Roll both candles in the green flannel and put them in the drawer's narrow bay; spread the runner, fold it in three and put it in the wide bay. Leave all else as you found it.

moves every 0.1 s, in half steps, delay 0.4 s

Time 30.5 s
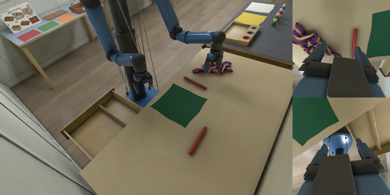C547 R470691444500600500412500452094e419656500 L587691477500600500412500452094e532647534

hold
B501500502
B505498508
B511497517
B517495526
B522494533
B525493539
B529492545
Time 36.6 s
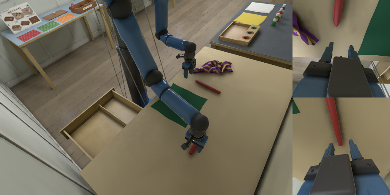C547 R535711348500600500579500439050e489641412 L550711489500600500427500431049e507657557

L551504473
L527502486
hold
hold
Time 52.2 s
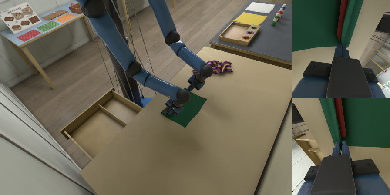C547 R506715412468591528568543440024e461645440 L546715457468590528432457560019e522641505

R504498498500500500504 L503498497500500500504
R504496498 L503496497
R505492496499500498507 L507492495499500498506
R515480485492500492500 L516480486493500494500
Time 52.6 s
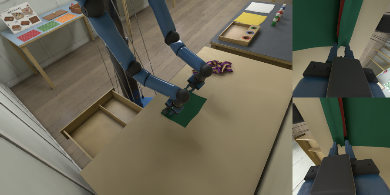C547 R506715412468590528568543440026e461645440 L546715457469591528432458560026e522641505

R528472475487500486500 L528472475487500486503
R542474462482500479500 L542474462482500479500
R551482451479500477503 L552482453479500477500
R557494446478500475500 L558496448478500475500
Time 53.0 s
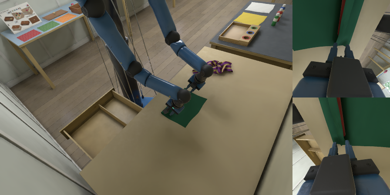C547 R507714411468591528568542440033e461645439 L547714456469591528432458560031e523640504

R559506446478500475500 L559506446478500475500
R551508451480500478500 L553508452479500477500
R540506461483500481500 L542506462483500481500
R523504479491500489500 L523502479491500489500
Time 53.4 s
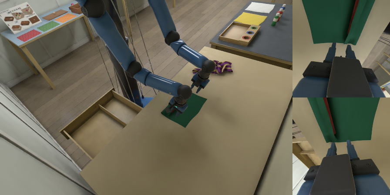C547 R517709402484598514573521435036e462644439 L557709447484598514427479565034e523640504

hold
R500498500 L498500501
hold
hold
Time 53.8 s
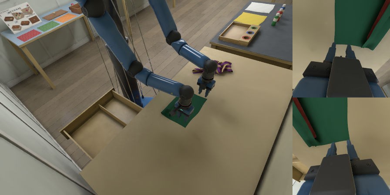C547 R527711393498600502575503434036e463643438 L567711438498600502425498566034e524639503

hold
R500518504 L496518506
R499536507 L493536510
R499548507 L495546509
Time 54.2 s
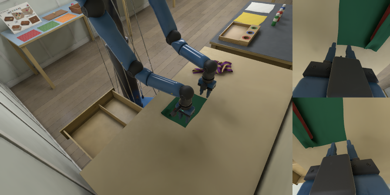C547 R528711392500600500575501434036e463643438 L568711437500600500425500566034e524639503

R500548504 L497548503
R501540502 L498540501
R500526500499500498495 L498526501500500500496
R498512501 L497512503
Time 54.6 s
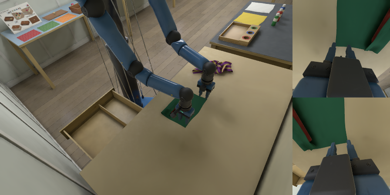C547 R528717393499600500575501434036e464643437 L567717439500600500425500566034e524639503

R493506505500500500490 L495504504500500500490
R492506506 L493504505
R493506505501500502490 L494504507500500500490
R493506505500500500490 L494504507500500500492
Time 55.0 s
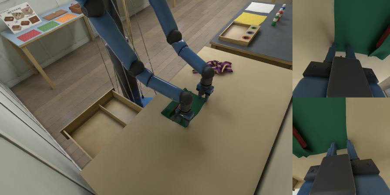C547 R528723393500600500575500434036e465642437 L567723439500600500425500566034e525638501

R492506506500500500490 L493504505501500502490
R492506506501500502490 L493504505
R492506506 L494504507
R492506506 L494504507500500500490
